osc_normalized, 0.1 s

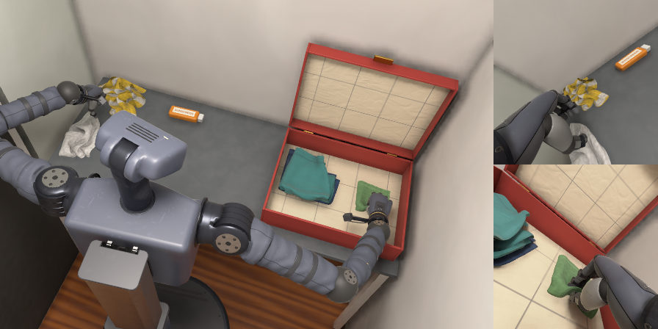R 463 -662 37, 39 -5 -92, 91 -10 39, 4, tips 8 32 124, 21 49 125, 3 53 128, -13 48 122, -28 49 109. L 545 366 161, 0 0 -100, -100 2 0, 42, tips 15 -19 124, 21 -75 125, 4 -76 125, -12 -76 122, -28 -78 109. Base. Camera -425 -290 1484, 55 6 -83, 20 -98 7

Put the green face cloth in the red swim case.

[-0.004, 0.001, 0.010, 0.000, 0.000, 0.000, 0.90, -0.006, -0.103, 0.028, 0.005, 0.091, 0.016, 0.000, 0.072, 0.006, -0.004, 0.052, 0.003, -0.001, 0.059, 0.001, 0.000, 0.000, 0.000, 0.000, 0.000, 0.000, 0.13, 0.000, 0.000, 0.000, 0.000, 0.000, 0.000, 0.000, 0.000, 0.000, 0.000, 0.000, 0.000, 0.000, 0.000, 0.000, 0.000, 0.000, 0.000]
